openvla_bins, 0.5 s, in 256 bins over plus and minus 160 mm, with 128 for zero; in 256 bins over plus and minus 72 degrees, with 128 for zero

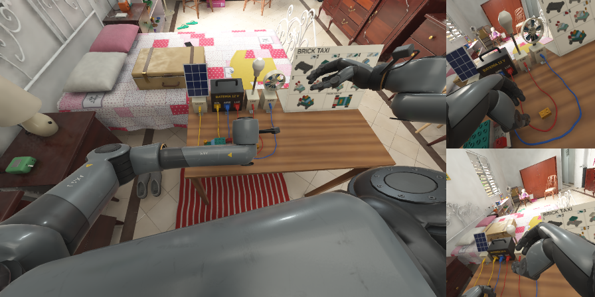R 290 -211 487, -80 23 55, 10 -85 51, 24, tips 17 27 123, 25 67 125, 6 67 124, -13 40 67. L 109 -50 645, 22 48 85, 13 85 -52, 28, tips 17 -25 123, 26 -69 125, 6 -69 125, -13 -40 67. Camera 634, 0 -50 -86

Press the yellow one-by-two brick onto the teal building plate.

128 128 128 128 128 128 65 128 128 128 128 128 128 128 128 128 128 128 128 140 141 146 127 120 131 76 128 128 128 128 128 128 128 128 128 128 128 128
